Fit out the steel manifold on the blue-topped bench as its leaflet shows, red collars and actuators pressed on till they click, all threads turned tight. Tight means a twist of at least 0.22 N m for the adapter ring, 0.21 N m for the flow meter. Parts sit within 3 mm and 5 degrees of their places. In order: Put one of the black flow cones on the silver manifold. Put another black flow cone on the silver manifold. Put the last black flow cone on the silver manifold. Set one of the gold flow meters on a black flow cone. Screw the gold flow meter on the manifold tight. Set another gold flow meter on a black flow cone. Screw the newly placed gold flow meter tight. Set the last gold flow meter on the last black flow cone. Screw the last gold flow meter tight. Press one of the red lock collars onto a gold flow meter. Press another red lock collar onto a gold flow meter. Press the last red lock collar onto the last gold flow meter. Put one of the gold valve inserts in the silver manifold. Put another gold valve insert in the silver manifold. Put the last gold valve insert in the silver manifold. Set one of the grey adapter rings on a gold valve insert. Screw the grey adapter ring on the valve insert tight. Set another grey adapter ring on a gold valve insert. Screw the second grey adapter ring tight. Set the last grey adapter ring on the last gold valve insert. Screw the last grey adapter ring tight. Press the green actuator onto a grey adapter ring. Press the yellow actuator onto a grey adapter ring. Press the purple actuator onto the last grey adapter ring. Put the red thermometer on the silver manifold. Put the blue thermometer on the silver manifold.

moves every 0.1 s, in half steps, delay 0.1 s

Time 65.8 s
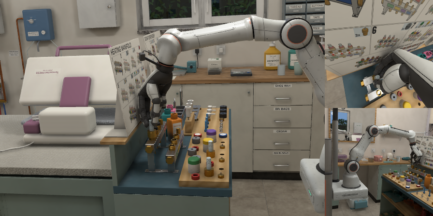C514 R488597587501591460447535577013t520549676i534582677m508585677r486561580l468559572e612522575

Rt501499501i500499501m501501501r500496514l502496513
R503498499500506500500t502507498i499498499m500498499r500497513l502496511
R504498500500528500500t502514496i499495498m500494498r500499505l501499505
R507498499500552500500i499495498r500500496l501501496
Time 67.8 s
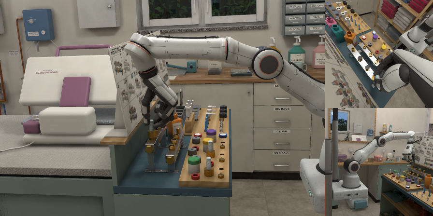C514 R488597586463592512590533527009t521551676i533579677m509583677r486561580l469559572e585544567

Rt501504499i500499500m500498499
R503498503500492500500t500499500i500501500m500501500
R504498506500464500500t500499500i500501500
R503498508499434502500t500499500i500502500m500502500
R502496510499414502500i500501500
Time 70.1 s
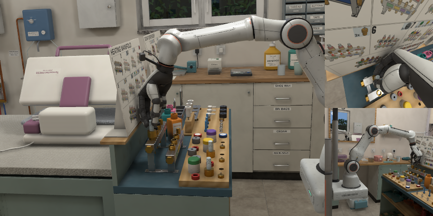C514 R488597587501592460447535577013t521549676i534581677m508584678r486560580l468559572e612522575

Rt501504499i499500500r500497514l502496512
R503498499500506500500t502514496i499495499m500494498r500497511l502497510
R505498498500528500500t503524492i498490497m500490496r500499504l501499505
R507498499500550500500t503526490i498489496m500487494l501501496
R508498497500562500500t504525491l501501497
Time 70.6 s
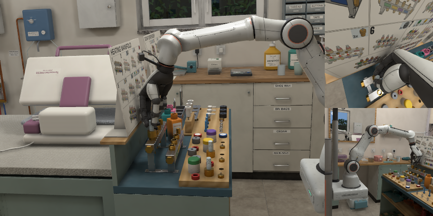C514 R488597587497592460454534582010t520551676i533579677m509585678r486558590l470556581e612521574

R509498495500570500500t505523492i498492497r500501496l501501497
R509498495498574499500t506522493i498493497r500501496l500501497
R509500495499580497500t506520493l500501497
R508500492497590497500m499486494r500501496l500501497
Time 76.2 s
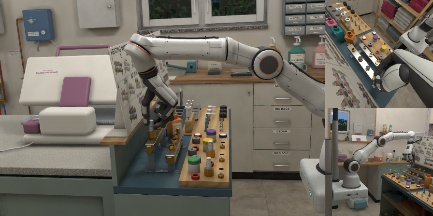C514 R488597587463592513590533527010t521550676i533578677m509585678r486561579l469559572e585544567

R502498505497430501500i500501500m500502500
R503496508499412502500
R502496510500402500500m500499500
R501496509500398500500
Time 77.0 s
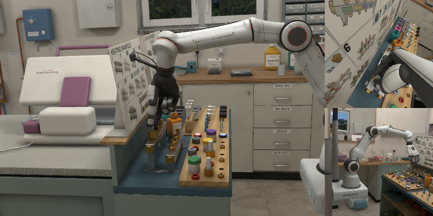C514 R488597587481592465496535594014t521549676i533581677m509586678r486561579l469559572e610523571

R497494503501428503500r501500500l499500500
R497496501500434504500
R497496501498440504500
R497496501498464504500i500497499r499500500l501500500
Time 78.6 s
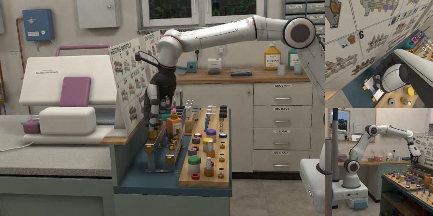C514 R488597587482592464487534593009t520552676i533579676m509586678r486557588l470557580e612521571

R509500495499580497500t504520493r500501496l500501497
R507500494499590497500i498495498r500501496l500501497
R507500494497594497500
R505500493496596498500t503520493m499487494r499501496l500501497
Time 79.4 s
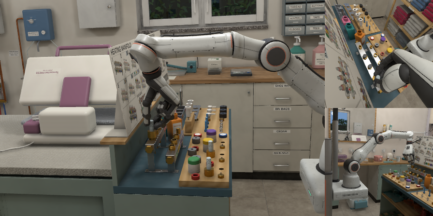C514 R488597587462592511589533533009t521551676i532579676m508585678r486559580l469559573e587542566

hold
R502498501497500503500t503521493r499502499
hold
hold
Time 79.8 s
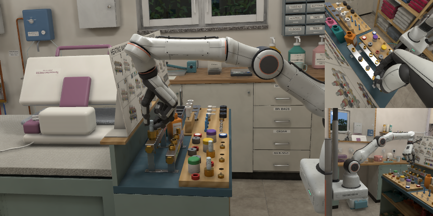C514 R488597587462592513590533527010t521551676i532578676m508585678r485561579l469560572e586544567

Rt502517494i499496498m500491496
R502498501498492499500t501506499i500499500m500497499r500499500
R503498503498462499500t500499500i500501500m500501500
R504498506499430502500
R503498508499412502500r500501500
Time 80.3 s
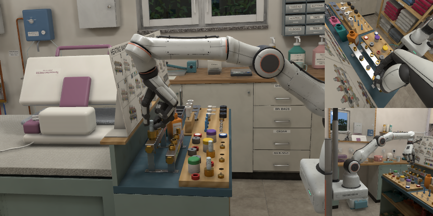C514 R488597587462592505584533543012t522550676i533580676m508585678r486560579l469560572e592536567

R501496509499404502500
R499496508499398502500m500499500
R499496508499398502500
R499496508500406500500
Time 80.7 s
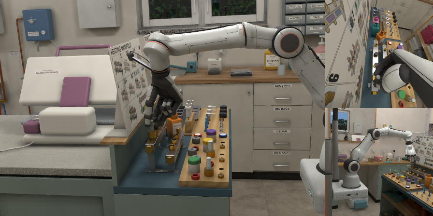C514 R488598587466592481543534584013t522549676i533581676m508586678r486561579l469560572e604527568

R498496506499416502500
R497496503499422502500
R497494503501428503500i499497500
R495496502500432504500i499497499
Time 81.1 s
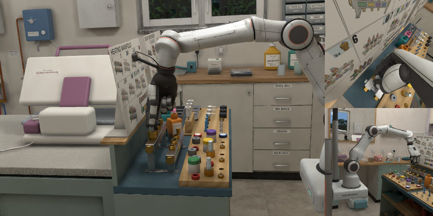C514 R488597587486592463484535592013t521549676i533581677m508585678r486561579l469560572e611522572

R496496500498440504500l499500500
R497496501498464504500i500496498
hold
R503496499501498503500
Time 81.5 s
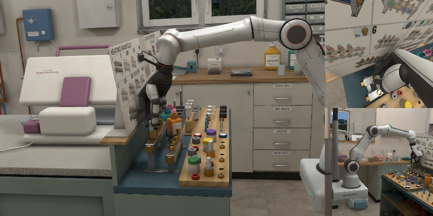C514 R488597587502592460448535578013t521549676i532580676m508585678r486561579l468560572e611522575

Rt499502499l501500500
hold
Rt500503499i500503501m501497499r500496514l503496512
Rt502512497i500499500m500493497r500496511l502496510
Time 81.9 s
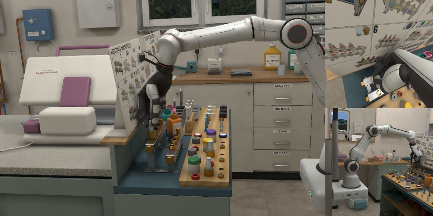C514 R488597587501592460447534577012t521549676i533580676m508586678r486561580l468559572e612522575

R504498502499506502500t503520494i499495498m500490495r500499505l502499504
R504498500499528502500t502521493i499493498m499488495r500501496l501501497
R506498500500550500500t502522493
R509498499499562497500t503524492i499493498m499485494r500501496l500501497
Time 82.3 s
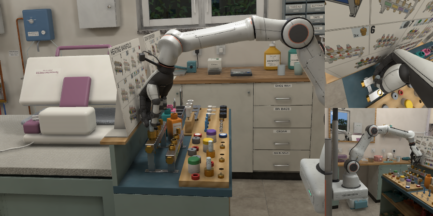C514 R488597587497592460454534582010t521552675i533579676m509586678r486558587l470557579e613521574

R509498499499568497500t505526490i499493497m499484492r500501496l500501497
R510500498499574497500t505525490r500501496l500501497
R510500498499580497500t504523492i498494498m499484493r500501496l500501497
R509500495497588497500t504521492i499495498m500485493l500501497
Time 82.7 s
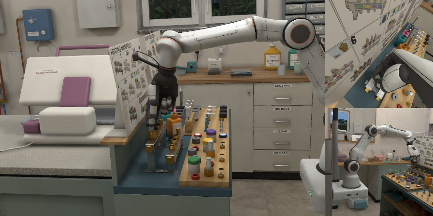C514 R488597587477592468500533594009t520553676i533578676m508587678r486559583l470558575e611522571

R509500495496596498500
R507500494496596498500t504520492i499495498r499502498l500501499
R505500493496596498500i499496499m499486494
R502500494496590498500
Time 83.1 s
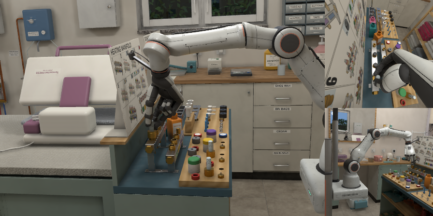C514 R488597587460592495568533565009t521552676i533578676m510586678r486561579l469559572e595533567

R502500494496576500500
R502500496496546500500
hold
hold
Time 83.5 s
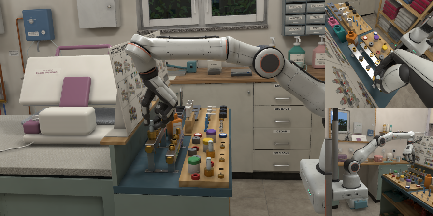C514 R488597587463592514591533527009t521551676i533578676m509585678r486561579l469560572e585544567

hold
Rt502511497i499499499m499494497
R502498501499496502500t500501500i500501500m500500501
Rt500499500m500501500
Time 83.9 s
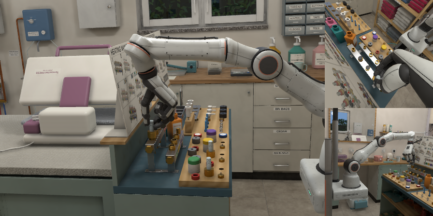C514 R488597587463592513590533527010t520551676i533578676m509585678r486561579l469560572e585544567

R502500501497490501500t500499500i500502500m500502500
R503500503497462501500t500499499i500502500m500503499
R504496506500430500500t500498500i500502500m500503500
R505494509499410502500i500502500
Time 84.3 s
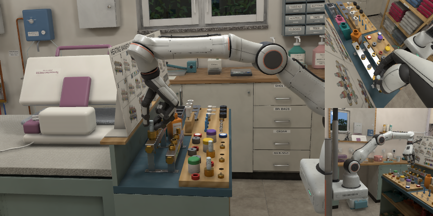C514 R488598587461592505584533544014t521549676i533581676m509588678r486561579l469560572e589540567

R502496510497402501500
R501496509500402500500i500501500r500500501l500500501
R499496508500400500500t500499500i500503501r500499502l500500503
R497494507499406502500t501498500i500504501m500499500r501495505l501497507
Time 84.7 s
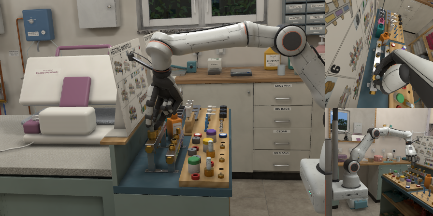C514 R488598587471592473525534591018t521547676i533583676m509589678r486561580l468560573e607525569

R497494507501416503500r500496505
R496496505501424503500r500496505l501499504
R496496505499430502500i501502501r500501506l500500502
R496496505498436504500t500499501r500501505l500500502
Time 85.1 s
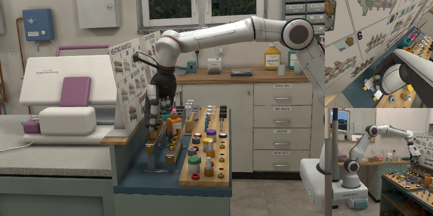C514 R488598587492592461471535589021t521545676i533586677m509588678r486556587l469557579e611522573

R496496505500442504500r500501505l500500502
R499496502500464504500l501500502
Rr500500503l501500502
hold
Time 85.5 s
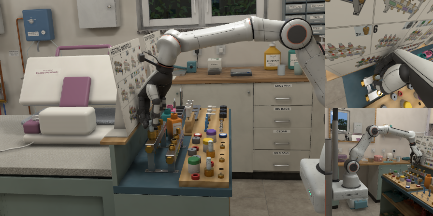C514 R488597587502592460446535577022t521544677i534588678m509588678r486557592l469557582e612522575

Rl500499502
Rt500504500i500497500m500497500l501498502
Rt500506500i500495500m500495500
R502498501500502500500t500506500i500495500m500495500
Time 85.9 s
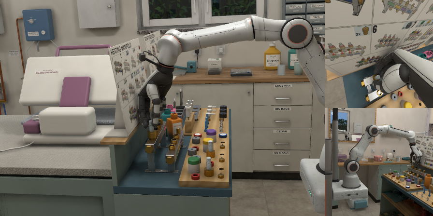C514 R488597587501592460447534577017t521548677i534585678m509586678r486557593l470555584e612522575

R502498501t500501500i499499500m500499500
R503498499500506500500t501506498i499498499m500497498r500500499l500501499
R504498500500528500500t501507497m500496498r500500496l500501497
R507498499500550500500t501510497i500496499m500494498l501500496
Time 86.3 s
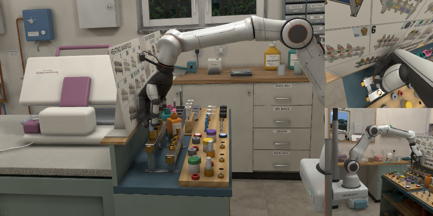C514 R488597587497592460455534582013t521550676i533582677m509585678r486557592l470556583e612521574

R510498498500562500500i500496499m499493498r500500496l501501496
R510498498501568498500t502511497r500500496l501501496
R508498497501576498500t502512497m499492497r500501496
R506500496499580497500i499497499m500492496l500501497
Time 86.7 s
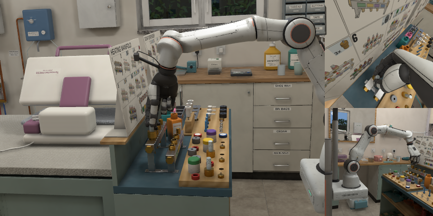C514 R488597587477592467501534594010t520551676i534580677m509585679r486557587l470557578e611522571

R507500494499588497500t503513496i499497499m500491496r499501498
R505500493499596497500t504514496i499496499r499501498l500501498
R503500493498600499500t504515496m499490496r499501497l500501498
R503500493498596499500t504516495i499495499m499489496l500501498
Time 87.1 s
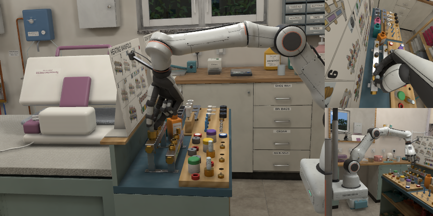C514 R488597587462592487555534576010t519552676i533580677m509586679r486558584l469558576e603527568

R500500494498590499500i499495498r500501497l500501498
R500500496498578499500t505515495i499496498r500502497l500500498
R501502498497546501500t505513496i499497499m500491496
Rt505512496i499498499m500492496r500502498l500500499
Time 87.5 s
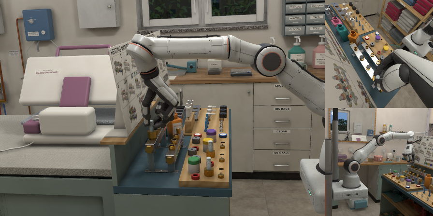C514 R488597586462592512590533530009t519552676i533579677m509585679r486560581l469559574e587542566

R501500503497502501500
hold
Rt504514496i499497499l501500499
Rt503512497m499493498
R501500503499498502500t501504499i500499500m500498499l501500500
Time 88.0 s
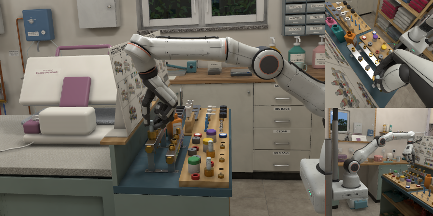C514 R488597586462592512590533527010t520551676i533579677m509585678r486561579l469559572e586544567

R501500503499492502500t500499500i500501500m500501500l500500501
R502500505500464500500t500498500i500502500m500502500
R503498508500434500500m500502500
R503494508499414502500i500501500
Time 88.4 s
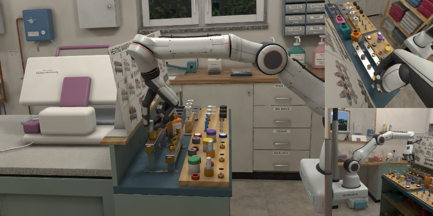C514 R488598587461592502580533550014t519549676i533581677m509587678r486561580l468559573e592536567

R503494508499404502500
R501494507500400500500t501499500i500501500m500499500r500499502l500499502
R501494509500402500500i500501500r500498503l501498503
R499496508499410502500r500499502l500499502
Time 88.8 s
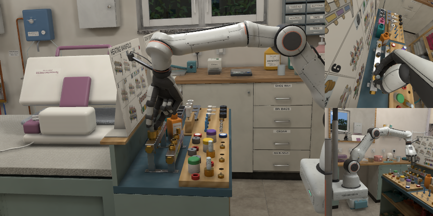C514 R488598587471592474526534590015t520548676i533582677m509586678r486560582l468558575e607525569

R498496506499416502500r500499502l501500502
R496496505501424503500r500500502l501500501
R496496505501430503500
R497496503501434503500
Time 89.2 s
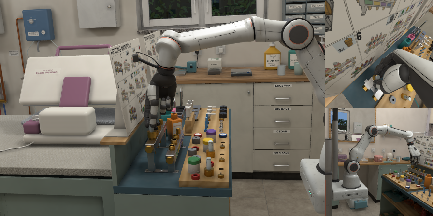C514 R488598587491592461471535589015t520548676i533583677m509586678r486559584l469558576e611522573

R497494503498442504500l500500501
R499494502498464504500i500501501r500499503l500499502
hold
Rt501500500i500502500l501498504
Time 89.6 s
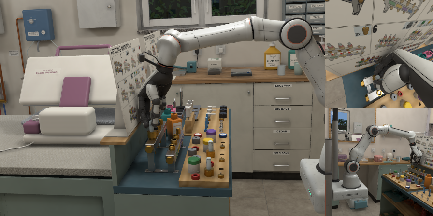C514 R488598587502592460446535577016t520548676i533583678m509586678r486559586l469557578e611522575

Ri500501500r500500503
Rt501502500i500498500r500499507l501499506
Rt501503499i501500500m500498499l501500504
R502498501500506500500t502513496i499495498m500493497r500500501l501501500
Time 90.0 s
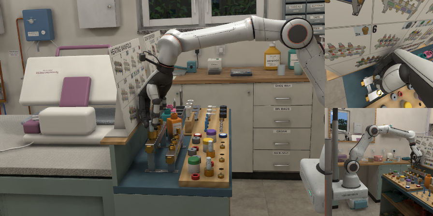C514 R488597587501592460447535577014t521549676i533583678m509586678r486557593l470555584e612522575

R504498500500528500500t500500501i500497500m500498499r500500501l500500501
R507498499500550500500t501509498i499496499m500495498r500500499l500500499
R507498499500562500500t503521493i499492497m499489495r499500496l500501497
R508500497501568498500t504528488i498488495m499485493l501501496
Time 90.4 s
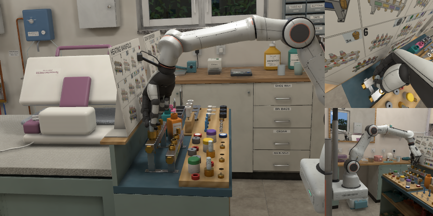C514 R488597587490591461468534588011t520551676i533580677m509586678r486557593l470555584e613521573

R509500495501574498500t504525490i498491497m499486494r500500496l501501496
R509500495499582497500t504524491r500501496l501501497
R509500495499590497500r500501496l501501497
R508500492499594497500t505523492i499493497r500501496l500501497
